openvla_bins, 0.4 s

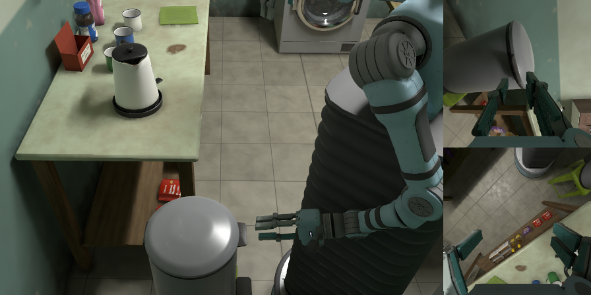R 189 -450 1394, 0 71 70, -67 52 -53, 120. L 111 216 1112, -96 10 24, -21 -85 -47, 34. Camera 1779, 0 -71 -70

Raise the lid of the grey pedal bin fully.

128 128 128 128 128 128 255 100 134 130 129 113 112 72
